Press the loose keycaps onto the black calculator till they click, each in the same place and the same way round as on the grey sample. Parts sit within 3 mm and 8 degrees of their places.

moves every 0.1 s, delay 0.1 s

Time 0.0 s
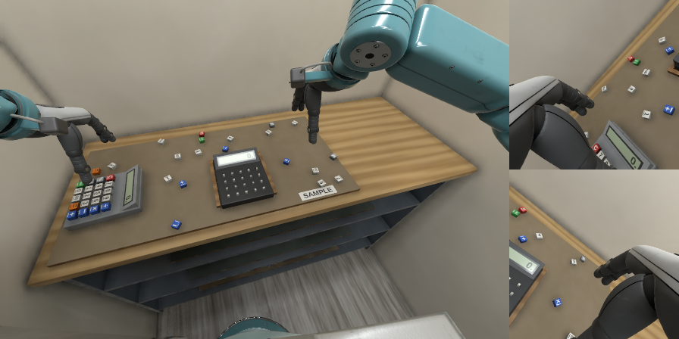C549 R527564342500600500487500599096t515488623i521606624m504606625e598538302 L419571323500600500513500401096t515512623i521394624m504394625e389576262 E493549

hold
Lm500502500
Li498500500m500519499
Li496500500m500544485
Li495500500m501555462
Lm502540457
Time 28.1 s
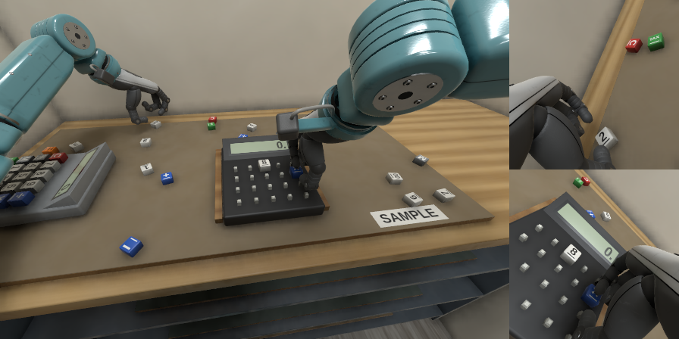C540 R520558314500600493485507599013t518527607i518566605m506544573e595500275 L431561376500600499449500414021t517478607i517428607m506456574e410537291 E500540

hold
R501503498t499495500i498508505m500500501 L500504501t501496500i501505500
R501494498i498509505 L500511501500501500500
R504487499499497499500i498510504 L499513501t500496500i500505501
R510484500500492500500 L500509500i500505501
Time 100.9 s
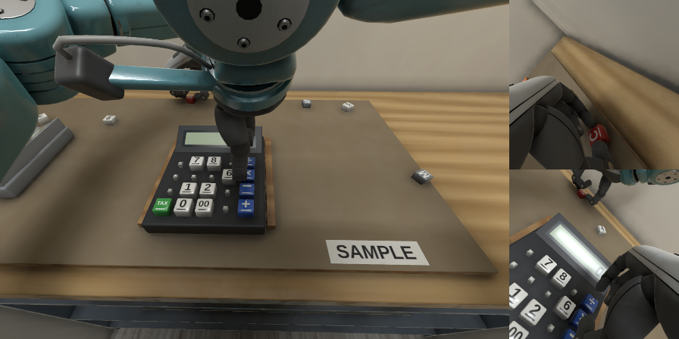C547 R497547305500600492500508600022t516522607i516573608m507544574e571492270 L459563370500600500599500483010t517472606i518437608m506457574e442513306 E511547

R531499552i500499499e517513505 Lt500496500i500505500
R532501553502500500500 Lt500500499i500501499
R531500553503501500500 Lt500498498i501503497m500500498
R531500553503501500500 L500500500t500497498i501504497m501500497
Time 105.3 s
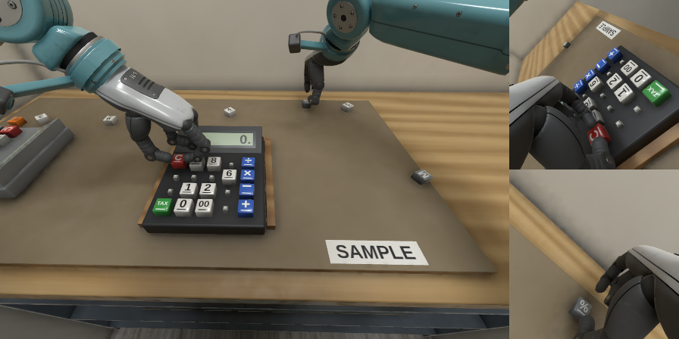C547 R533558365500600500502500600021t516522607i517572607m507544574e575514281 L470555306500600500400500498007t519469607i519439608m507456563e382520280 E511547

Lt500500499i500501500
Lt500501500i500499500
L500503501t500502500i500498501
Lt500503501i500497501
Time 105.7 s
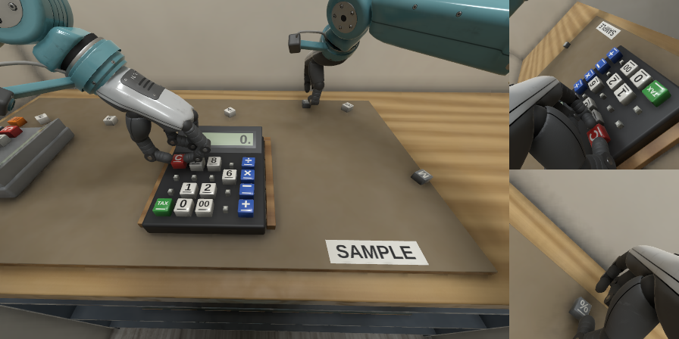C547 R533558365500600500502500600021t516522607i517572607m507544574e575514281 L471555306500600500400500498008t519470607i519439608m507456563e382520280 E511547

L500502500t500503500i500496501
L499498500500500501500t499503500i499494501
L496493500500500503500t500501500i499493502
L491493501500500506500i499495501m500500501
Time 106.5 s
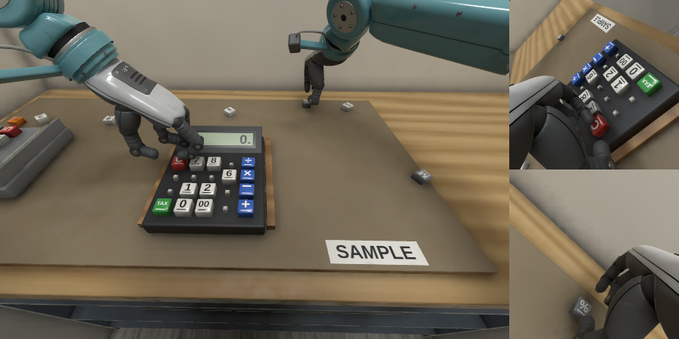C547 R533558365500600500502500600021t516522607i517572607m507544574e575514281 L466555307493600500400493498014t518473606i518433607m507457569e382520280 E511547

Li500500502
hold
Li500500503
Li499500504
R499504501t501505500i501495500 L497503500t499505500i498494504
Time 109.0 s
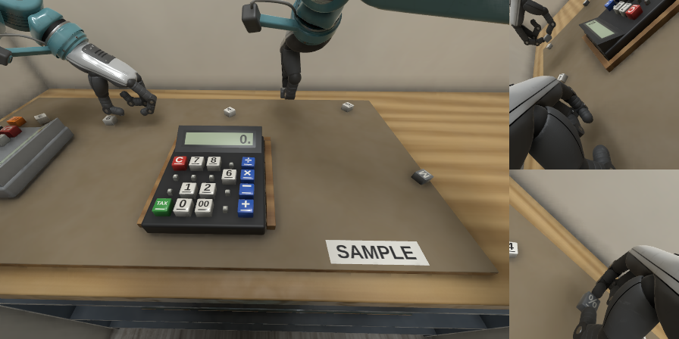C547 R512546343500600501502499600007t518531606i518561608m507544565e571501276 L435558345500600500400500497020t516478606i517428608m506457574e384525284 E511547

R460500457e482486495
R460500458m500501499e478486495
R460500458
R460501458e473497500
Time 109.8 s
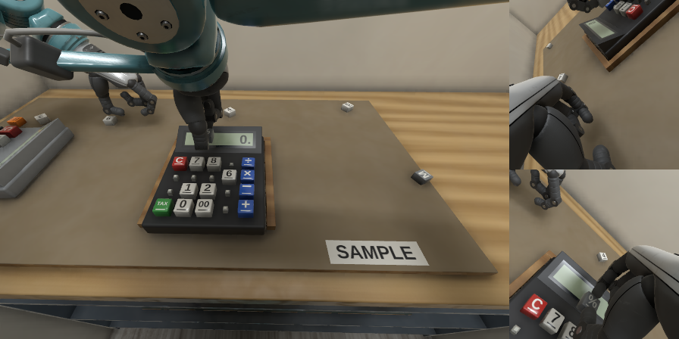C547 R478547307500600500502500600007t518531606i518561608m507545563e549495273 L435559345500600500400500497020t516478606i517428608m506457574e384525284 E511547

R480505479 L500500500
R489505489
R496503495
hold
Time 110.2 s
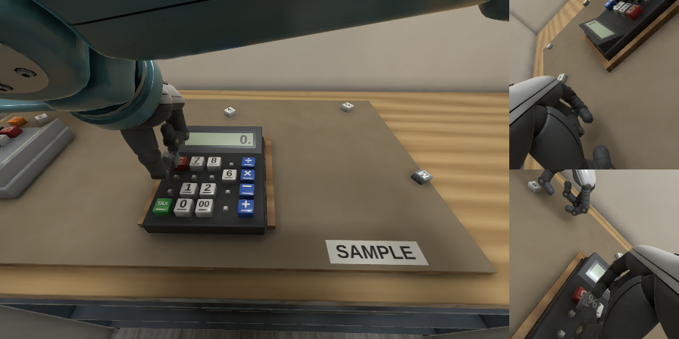C547 R471549299500600500502500600007t518531606i518561608m507545563e544494272 L435559345500600500400500497020t516478606i517428608m506457574e384525284 E511547

hold
R500500501
R500501501
R500507500500498500500
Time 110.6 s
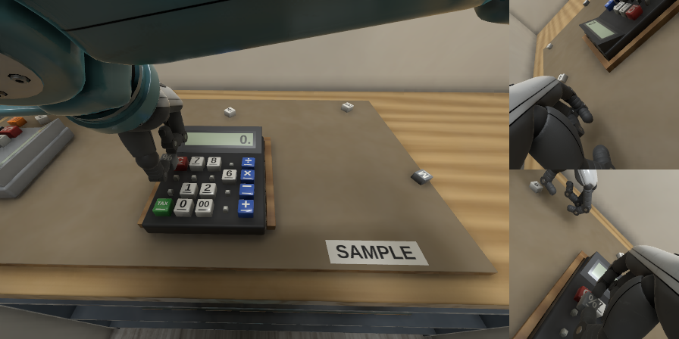C547 R471549299500600500502500600007t518531606i518561608m507545563e544495272 L435559345500600500400500497020t516478606i517428608m506457574e384525284 E511547

R501513499500497500500
R501513500
R500509500
R500507499
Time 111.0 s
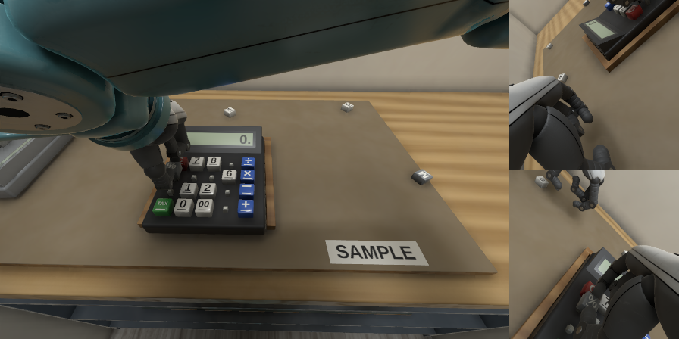C547 R471554299500600500499500600007t518531606i518561608m507545563e545497273 L435559345500600500400500497020t516478606i517428608m506457574e384525284 E511547

R500506500
hold
R500502500
Re499497498
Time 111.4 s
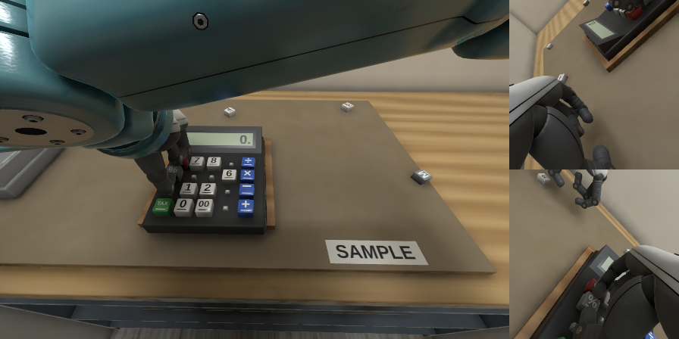C547 R471555299500600500499500600008t518531607i518561608m507545563e544497274 L435559345500600500400500497020t516478606i517428608m506457574e384525284 E511547

hold
hold
hold
R500502500t499501499i500497499
R500503500t500501500i500499500
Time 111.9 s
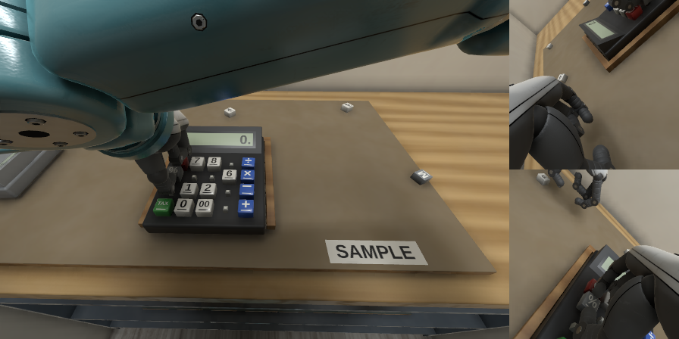C547 R471555299500600500499500600008t518531607i518561608m507545563e544496273 L435559345500600500400500497020t516478606i517428608m506457574e384525284 E511547

Rt500499500i500501500
Rt500498500i500502500
Rt500497501i500503501
Rt500496501i500504501
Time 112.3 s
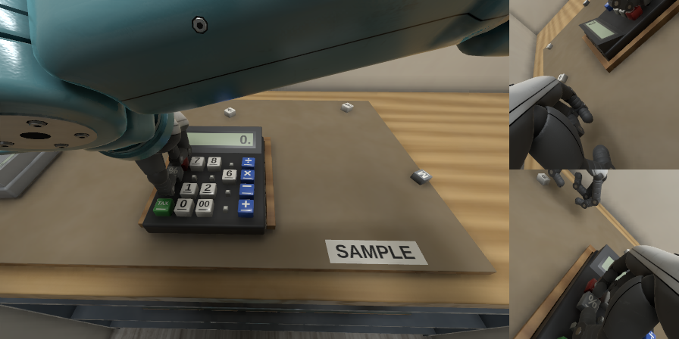C547 R471555299500600500499500600010t518529607i518562607m507545563e544496273 L435559345500600500400500497020t516478606i517428608m506457574e384525284 E511547

R500498499499500499500i499505501
R500493497497500500500t500499499i499506502
R499493492494500500500t499501499i499504501m500500502
R500497488493500500500i500501500m500499506
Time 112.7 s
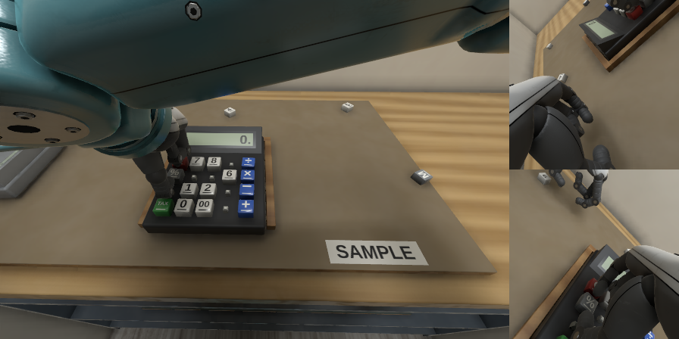C547 R471554298500600498499502600015t518526607i518567608m507545563e545496273 L435559345500600500400500497020t516478606i517428608m506457574e384525284 E511547

R500508491495500500500i500499499
R500515497m500500506
R500512500m500500506
hold
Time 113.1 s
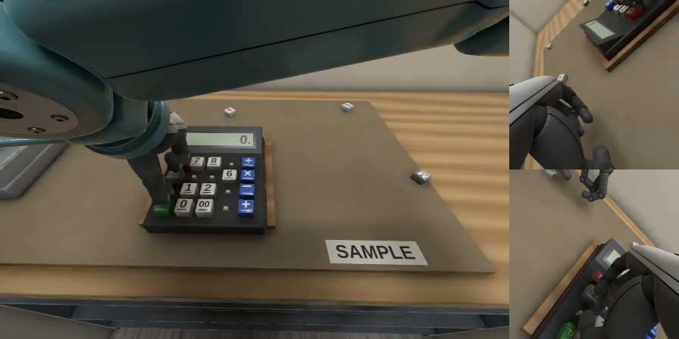C547 R471556296499600493499507600013t517527607i518566605m507544570e545498274 L435559345500600500400500497020t516478606i517428608m506457574e384525284 E511547

R500508498498499499500i499501503
Ri499501504
hold
R500502497t499495500i498508505 L503495501500498500500
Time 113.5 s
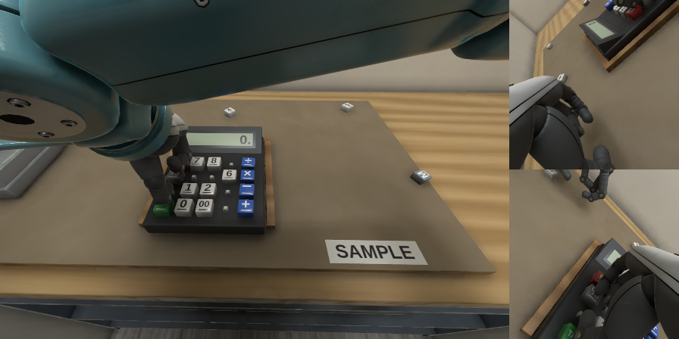C547 R471556296499600493499507600013t517527607i518566605m507544574e545498274 L435559345500600500400500497020t516478606i517428608m506457574e384525284 E511547

R500493497i498510505 L509487503500495500500
R504485499499499499500i498510504 L521479505500491500500
R511480500500496500500i499506501 L535473508500485500500
R523476500500492500500i500499498e530490497 L546476509500480500500e515481509
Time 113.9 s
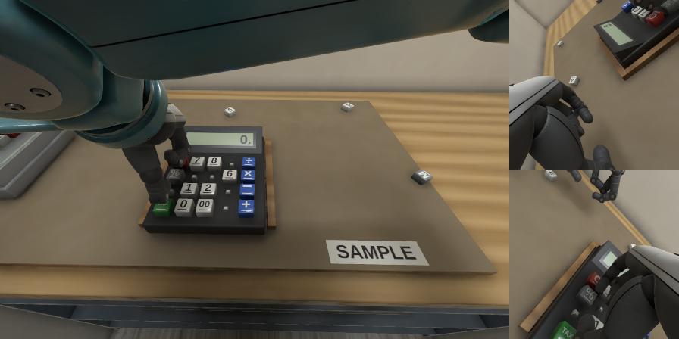C547 R473550295500600492496508600023t517522607i516576610m507544574e548496273 L443551347500600500401500483020t516478606i517428608m506457574e387521286 E511547

R538473500500486500500i501496498e548486493 L552486511501478500500e518481510
R550477500501482500500i501496498e563493493 L555495512501477500500e521483512
R557487499502479500500e572507494 L556501512500476500500e524484515
R560496499501478500500e574519493 L554510512500476499500e527486514
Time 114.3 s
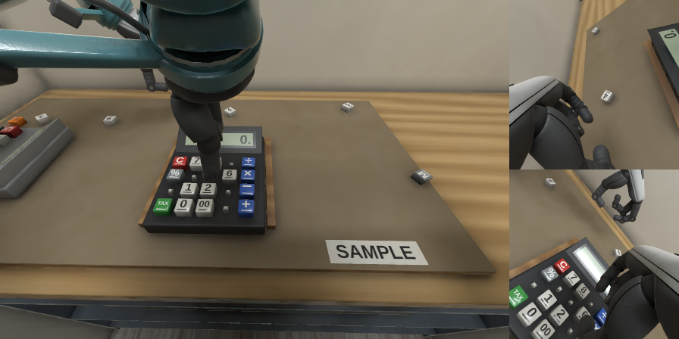C547 R492541295502600494472506596021t516522607i517572608m507544574e572494271 L466547352499600499413499452020t516478606i517428608m506457574e396513292 E511547

R560499500501478500500e572525488 L550522511501478499500e528490513
R560500500501478500500e569530482 L540526508501482500500e525494511
R560500499501478500500e564533476 L527525506501488500500e519499509
R560500499501478500500e557535471 L515518504501493500500e510500505
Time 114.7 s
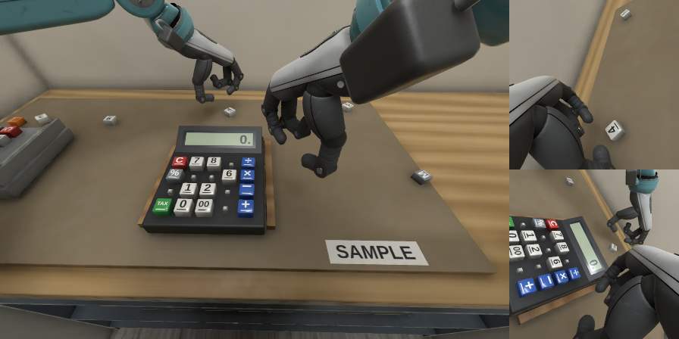C547 R518541294502600497443504582021t516522607i517572608m507544574e602506263 L483556355500600500428500431020t516478606i517428608m506457574e407510297 E511547

R559500499501478500500e550535467 L506509501
R560500499500477500500e541533466
R560500500500477501500e534530465
R558501500500479501500e526525468
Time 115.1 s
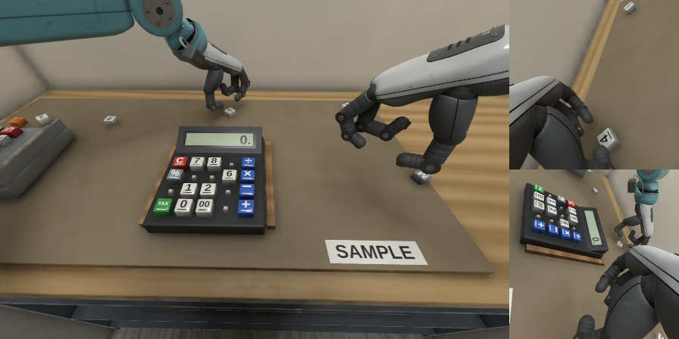C547 R543541294501600499419501559021t516522607i517572608m507544574e621521249 L485559356500600500430500429020t516478606i517428608m506457574e408510298 E511547

R554501500500480500500e518518474
R544500500500483500500e511512482
R530499499500488500500e505507491
R516500500499494500500
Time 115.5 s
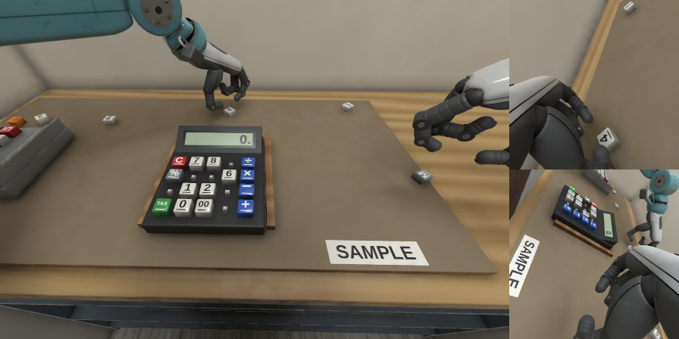C547 R562541294500600501407499538021t516522607i517572608m507544574e626526240 L485558356500600500430500429020t516478606i517428608m506457574e408510297 E511547

R506500501
hold
R500499500500500499500
R500500500
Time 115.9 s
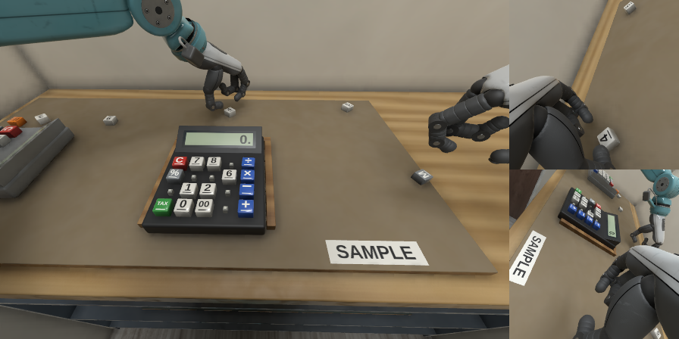C547 R564541294500600500407500536021t516522607i517572608m507544574e627527240 L485558356500600500430500429020t516478606i517428608m506457574e408510297 E511547

R500500501 L500501500t500498500i500503500
R499500507500502500500 L500508500t501496500i501505500
R498501516500504500500 L500514500
R497503531500508500500 L499512501t501497500i501505500
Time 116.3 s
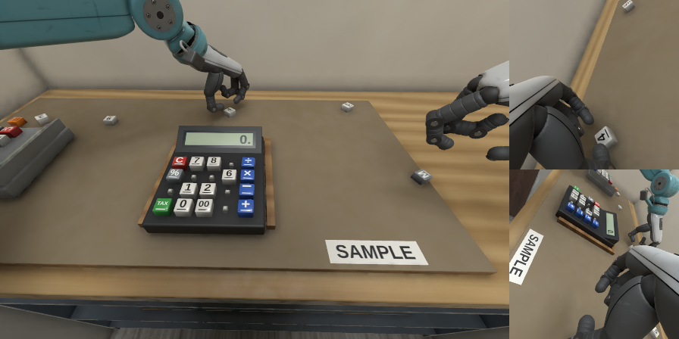C547 R563541297500600500408500539021t516522607i517572608m507544574e626526242 L485561356500600500430500429015t517475606i518432608m506457574e408512298 E511547

R495505545500512500500 L500506501t500498500i500505500
R494509554500515500500 L500503500t500498500i500505500
R494514559501516500500e481497529 Lt500497500i500505500
R494517561501516500500e479498529 Lt500497500i500505500
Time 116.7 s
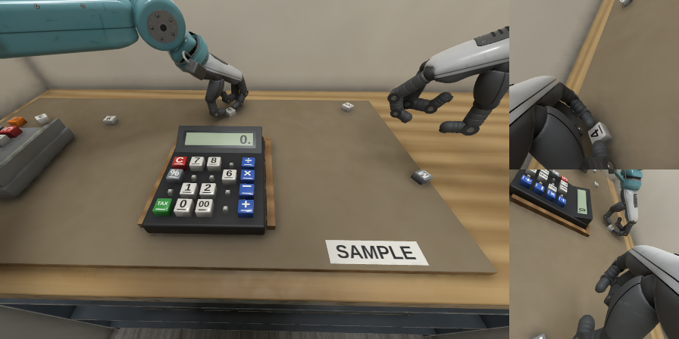C547 R561545318500600499417500556021t516522607i517572608m507544574e619526254 L485563356500600500430500429009t517472606i518438608m507457574e408512298 E511547

R494519561501516500500e476500530 Lt500496500i500503500
R494522562501517500500 Lt500500499i500501499
R494521561502517499500 Lt501498499i501503498m500500497
R494519557501516499500 L500500500t501497498i501504497
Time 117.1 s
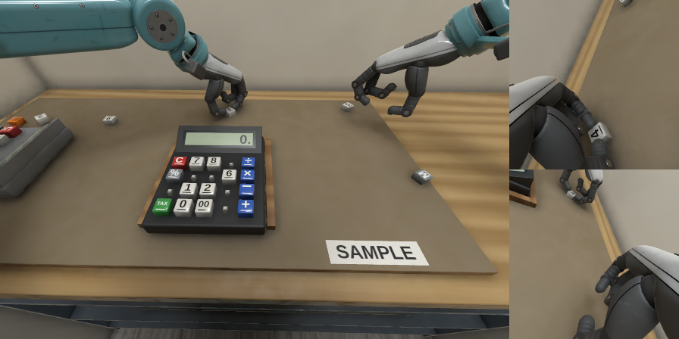C547 R558553344500600499433501574021t516522607i517572608m507544574e607526267 L485563356500600500430500429008t517471606i518439608m507457573e408512298 E511547

R495516551501514500500 L500498499t501496499i501505498m500500497
R496512538502510500500 L499490493500503499500m500500497
R498507524502506499500 L498482484500507499500m500500497
R499503511501503499500 L495471468500513500500t499497498m500500497e483492487
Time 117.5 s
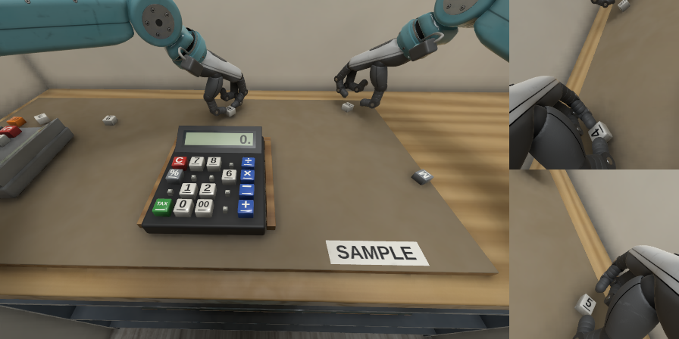C547 R557558360500600499444501583021t516522607i517572608m507544574e594527276 L484559352500600500427501432007t519470607i518439608m507457569e405512296 E511547

R500500504501502500500 L494465454499519500500m500500497e479490483
L492470445499523500500e477496483
R500500500 L492481440500525500500m500500497e474502482
L491492438499526500500e476507484
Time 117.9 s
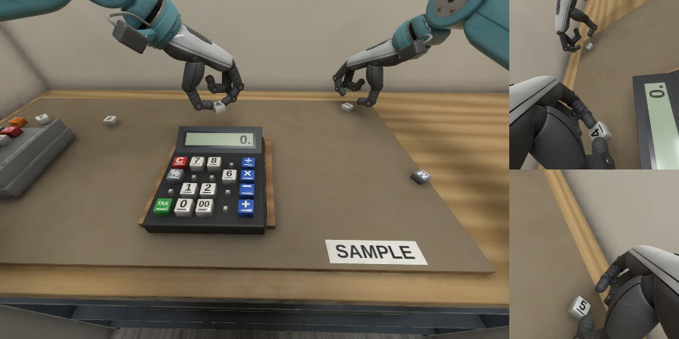C547 R557558362500600500446500584021t516522607i517572608m507544574e593527277 L481548331501600501409501458007t518469607i518439608m507457566e395510289 E511547

L491497438499526501500e478508485
L492500442499525501500m500499498e482509488
L493502448499522500500e486508490
L495505462498516500500
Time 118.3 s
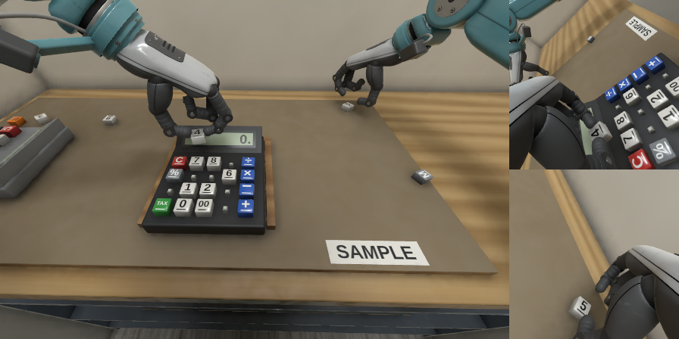C547 R557558361500600500446500584021t516522607i517572608m507544574e594527276 L478547306500600501400500492007t518469607i518439608m507456563e387513283 E511547

L497506475498510500500
L499505488499505500500
hold
L500500500499501500500
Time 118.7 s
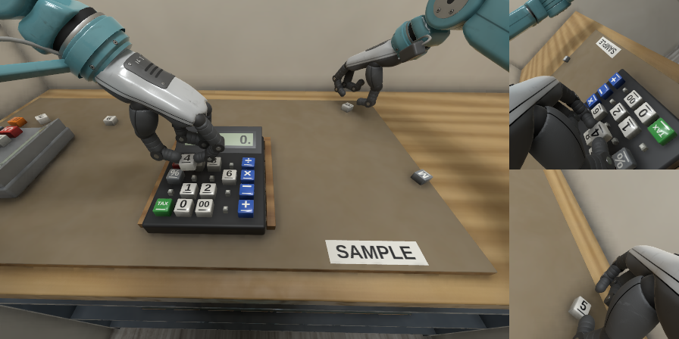C547 R557559362500600500446500584021t516522607i517572608m507544574e594527277 L477549300500600501400500501007t518469607i518439608m507456563e386515282 E511547

hold
hold
L500507500500501500500
L500513500
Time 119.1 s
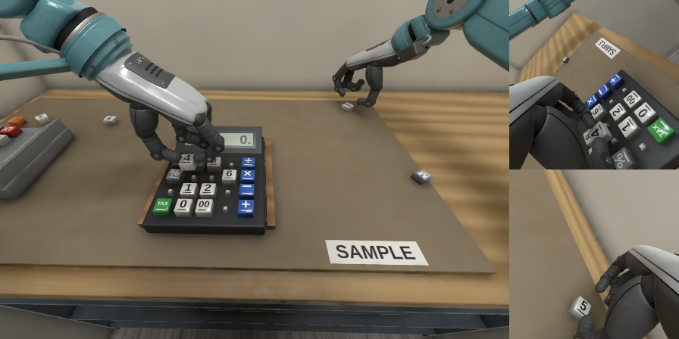C547 R557558362500600500446500584021t516522607i517572608m507544574e594527277 L477550300500600500400500502007t518469607i518439608m507456563e386515283 E511547

L500513500500501500500
L500509500
L499507500
L499506500
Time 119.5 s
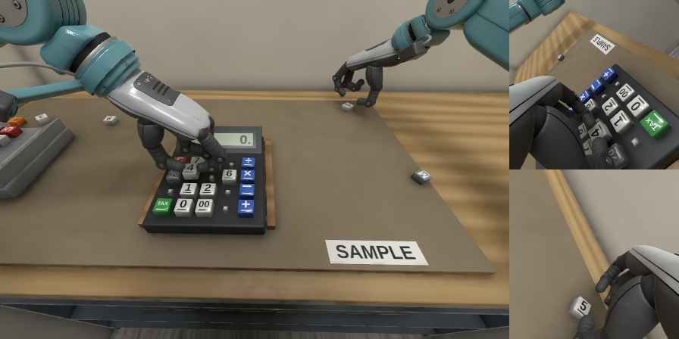C547 R557558362500600500446500584021t516522607i517572608m507544574e594527277 L477554300500600500400500503007t518469607i518439608m507456563e385517283 E511547

L500504500
hold
hold
hold
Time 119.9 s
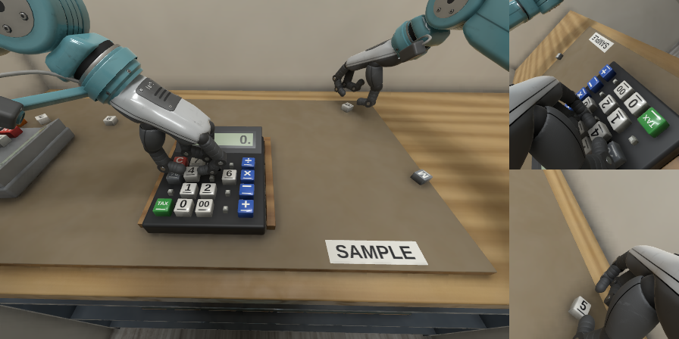C547 R557559362500600500446500584021t516522607i517572608m507544574e594527277 L477555300500600500400500503007t518469606i518438608m507456563e385518283 E511547

L500501500t499499499i500503499
L500502500t501500500i500501500
Lt500501500i500499500
Lt500502501i500498500
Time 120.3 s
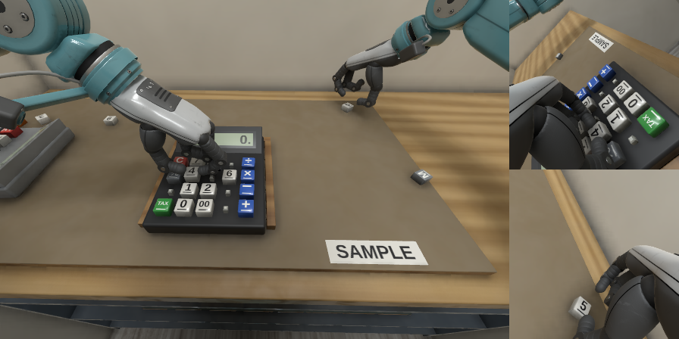C547 R557559362500600500446500584021t516522607i517572608m507544574e594527277 L477555300500600500400500503008t518469606i518437609m507456563e385518283 E511547

Lt500503501i500498499
Lt500504502i500497500
L498497500500500501500t500506502i500497500
L495493500500500503500t500506501i500498500
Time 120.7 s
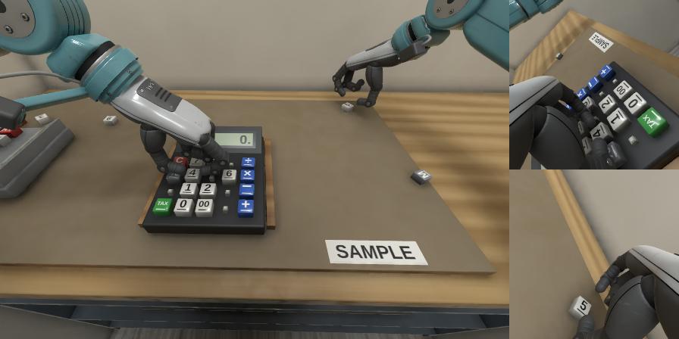C547 R557559362500600500446500584021t516522607i517572608m507544574e594527277 L477555300500600500400500503012t518472607i518434609m507456563e385518283 E511547

L491493500500500505500t500503500i500498500m500500501
L489498500501500507500t500499499i500500499m500501506
L492507500501500505500t499498499e500497498
Re500497500 L497514500m500500506e499500499
